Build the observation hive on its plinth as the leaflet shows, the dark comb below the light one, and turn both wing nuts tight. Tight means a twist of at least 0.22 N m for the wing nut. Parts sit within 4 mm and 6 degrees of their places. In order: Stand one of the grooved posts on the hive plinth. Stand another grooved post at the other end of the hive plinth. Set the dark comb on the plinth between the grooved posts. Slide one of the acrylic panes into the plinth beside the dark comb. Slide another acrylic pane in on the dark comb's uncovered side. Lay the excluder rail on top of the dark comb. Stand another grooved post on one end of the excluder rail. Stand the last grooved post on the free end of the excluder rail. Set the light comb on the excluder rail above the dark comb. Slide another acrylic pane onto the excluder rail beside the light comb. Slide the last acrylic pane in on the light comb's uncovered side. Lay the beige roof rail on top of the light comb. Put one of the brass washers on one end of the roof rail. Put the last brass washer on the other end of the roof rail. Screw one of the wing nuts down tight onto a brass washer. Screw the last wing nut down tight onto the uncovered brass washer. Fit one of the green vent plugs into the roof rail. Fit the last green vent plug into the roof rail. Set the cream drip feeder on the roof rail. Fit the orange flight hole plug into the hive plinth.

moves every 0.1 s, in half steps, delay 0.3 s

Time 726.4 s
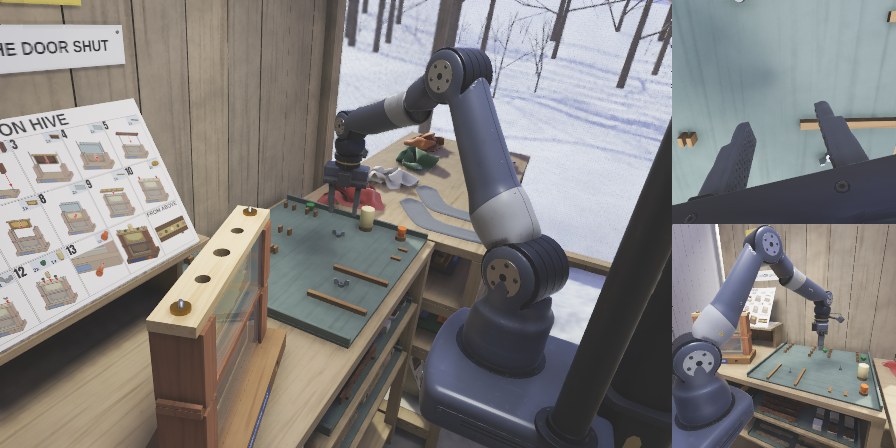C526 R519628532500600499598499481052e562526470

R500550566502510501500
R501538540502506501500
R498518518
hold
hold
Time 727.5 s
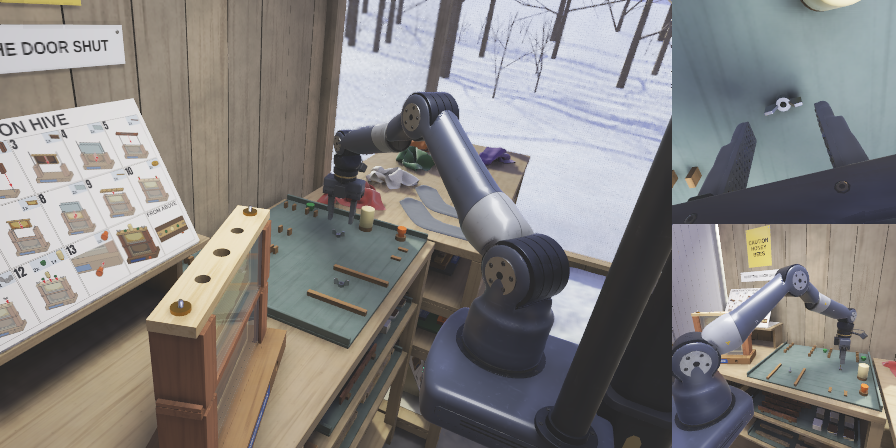C526 R520645558500600499595500469052e557549492

R501498498
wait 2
R501514498
R501530498500498500500
R501544498
R498550499500498500500
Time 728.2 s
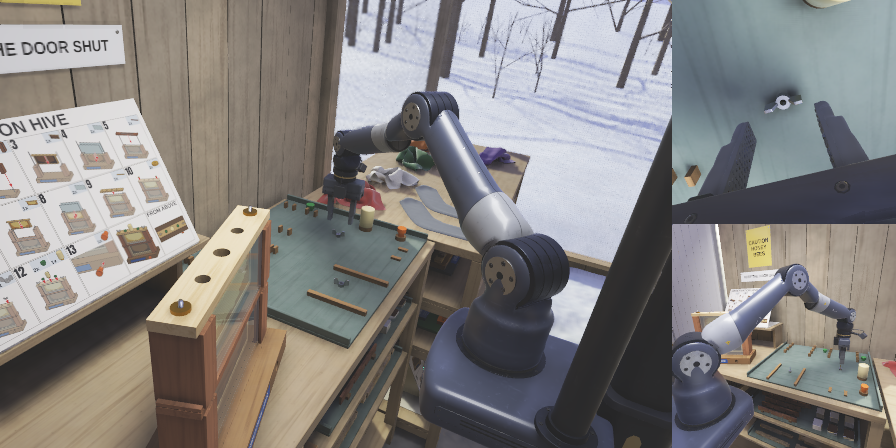C526 R519646557500600499595500469052e557549491

R498540499
R501524498
R503508499
R503502499
hold
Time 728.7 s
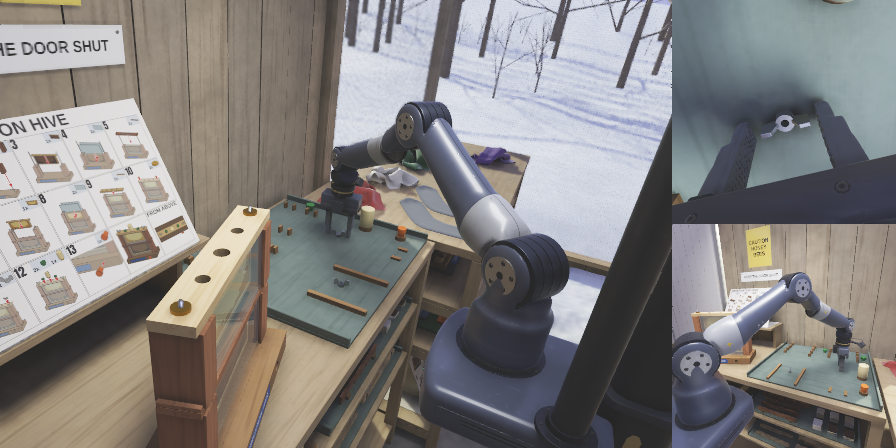C526 R519657557500600499596499471052e555555494

R501498498500500500460
R501498498500500500460
R501498498500500500460
R501498498500500500460
R501498498500500500490
R503498499500500500490
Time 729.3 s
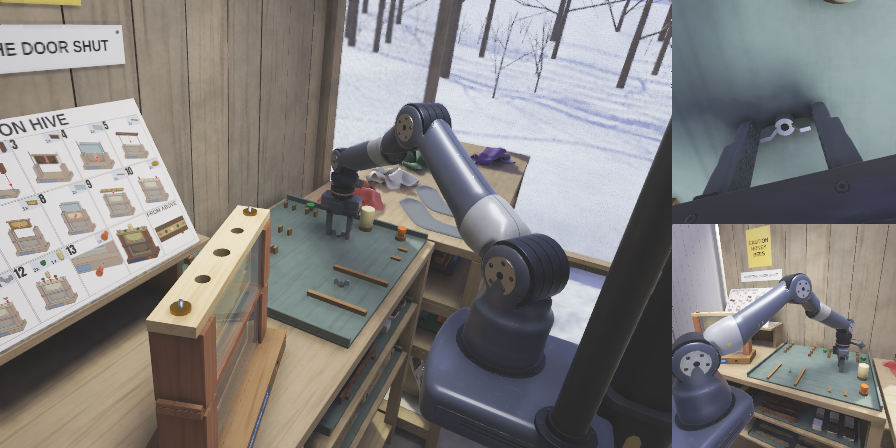C526 R519658557500600499596499471043e555556495

R503498499502500501490
hold
hold
hold
hold
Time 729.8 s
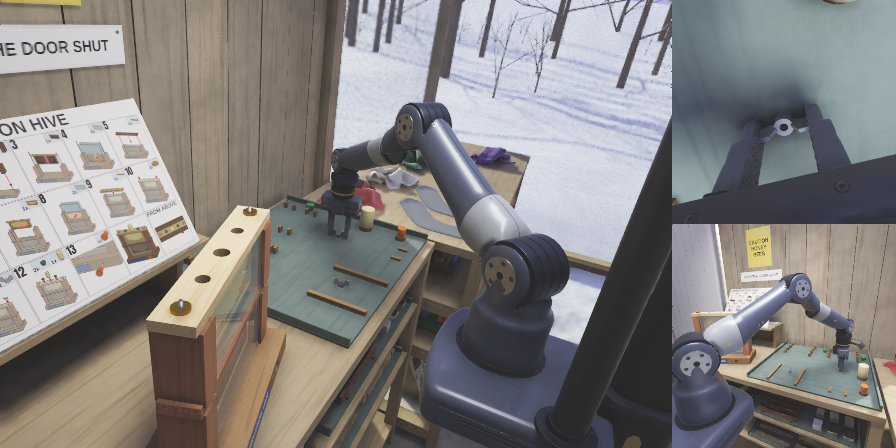C526 R519658557500600500596500471037e555555494

hold
R501482498500498500500
R501466498500496500500
R499462491500492500500
R496464482500484500500
R487458459500470500500
R479450438500456500500
R474442417500444500500
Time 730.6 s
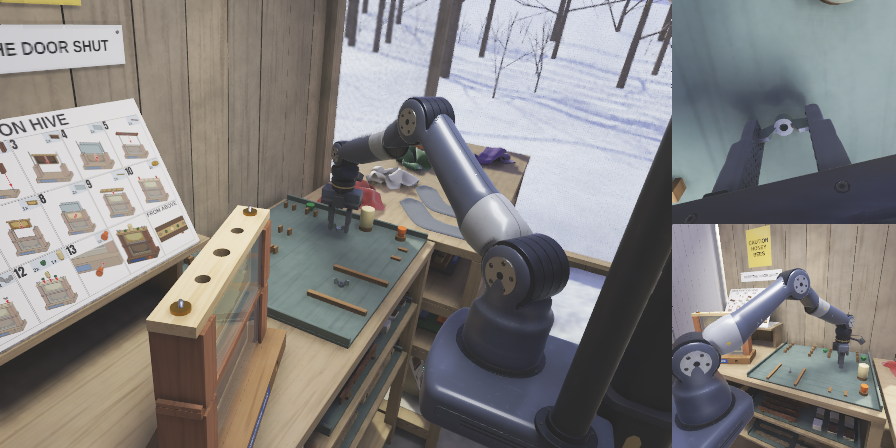C526 R519652556500600500597500476037e556552493

R470438405498438499500
R468436402498438499500
R468436402498436499500
R469436400500434500500
R468438402500436500500
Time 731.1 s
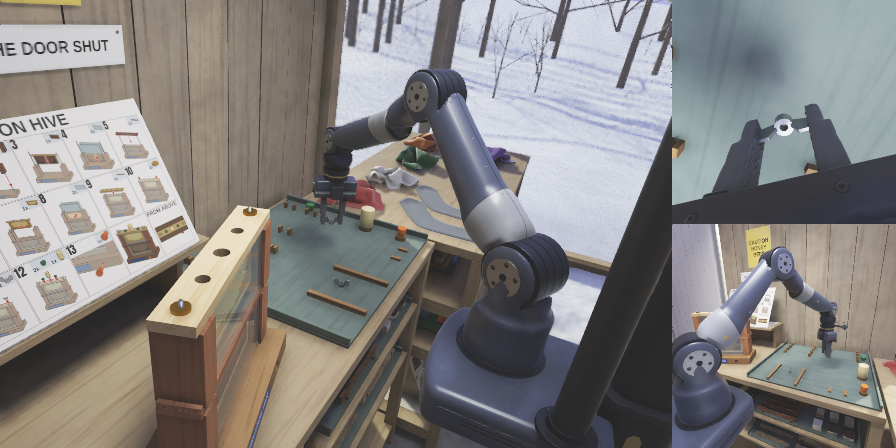C526 R512637536500600500597500523037e555537480

R467436400498434499500
R468438402498434499500
R468438402498436499500
R468438402498436499500
R468436404500436500500
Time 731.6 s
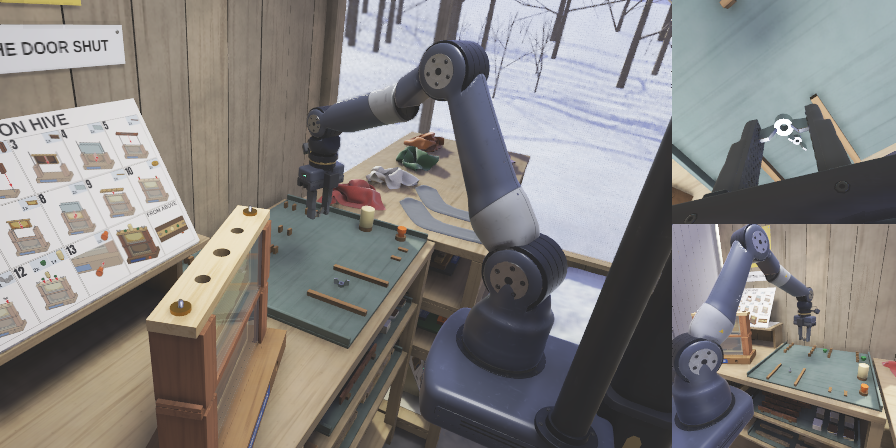C526 R502620509500600500565500576037e557522460

R468436404500436500500
R468438402498436499500
R468438402498436499500
R468438402497436501500
R468438404497436501500
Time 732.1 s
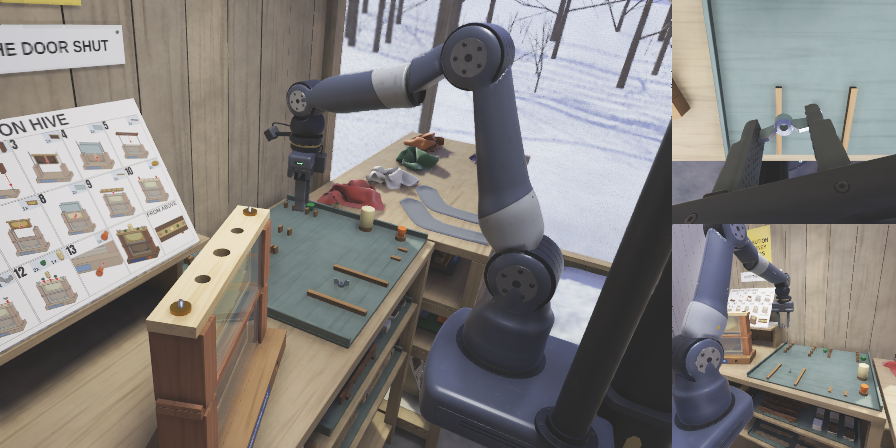C526 R493603483501600500509500600037e561515444

R468438404500436500500
R468438404500436500500
R468438404498436499500
R469440407498436499500
R472446412497440501500
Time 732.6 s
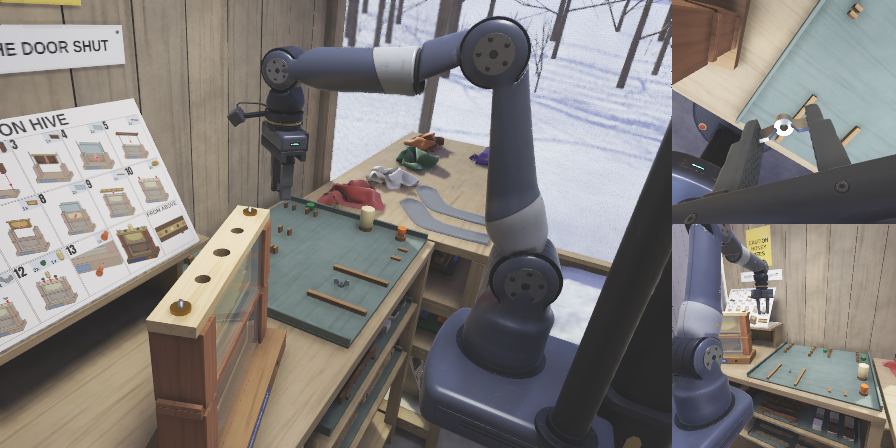C526 R484586455500600500449500586037e564512433

R475456421499446502500
R483474445500460500500
R490490467498474499500
R496508488498486499500
R501522498499494502500
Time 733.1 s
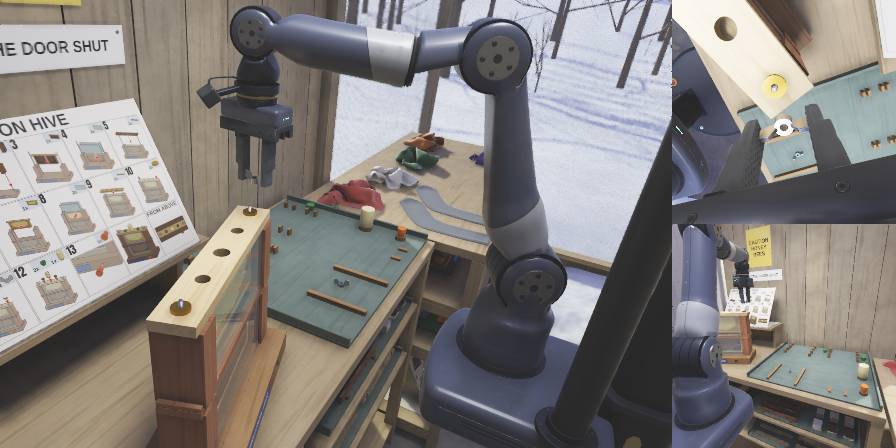C526 R476572432500600500411500545037e561512427

R504518501
hold
R502498501500500500500
hold
R501500503
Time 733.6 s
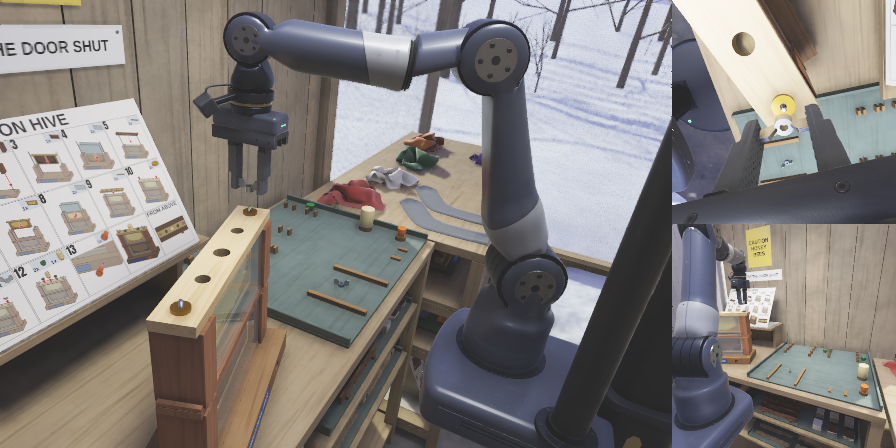C526 R475574429500600499407500536037e560513425

R503506503
R505512504501500498500
R505518504
R503524503
R502520501
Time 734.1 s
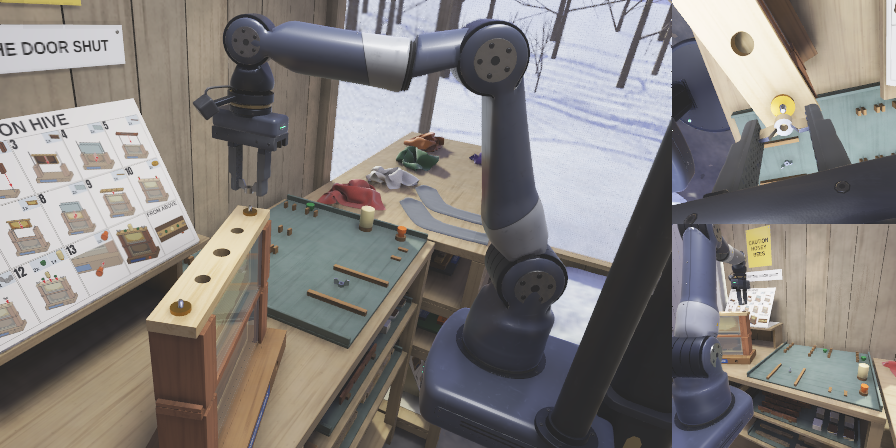C526 R475575429501600499407501536037e559513425

R502514501
R502512501
R502510501
R502508501
R502510501
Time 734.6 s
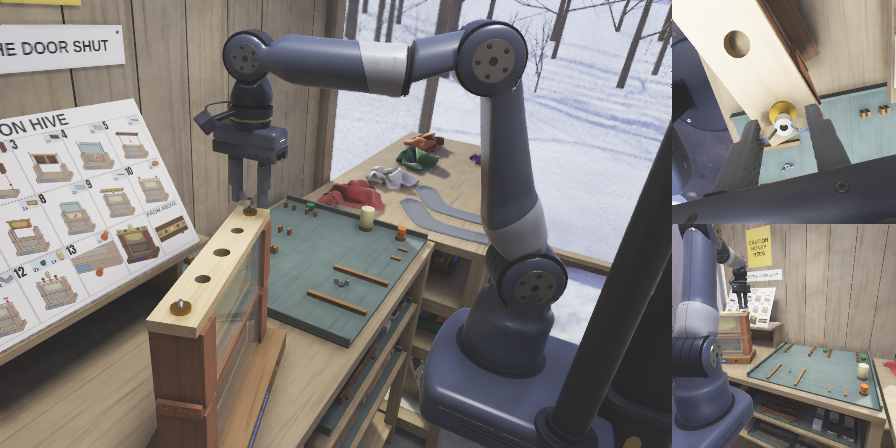C526 R475581429501600500407501536037e559513426

R502506501
hold
hold
hold
R501502503500546500500
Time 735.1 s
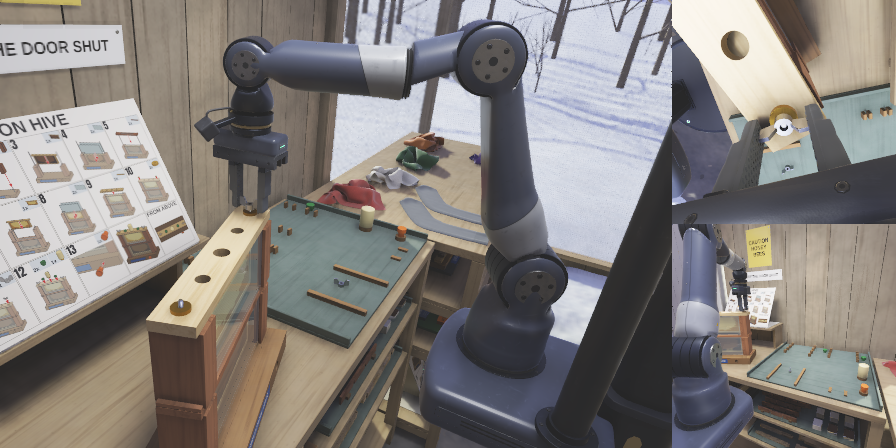C526 R475583429501600500407501536037e559513426

R501502503500594500500
R501502503502610501500
R501502503502604501500
R501502503500564500500
R501502503500524500510
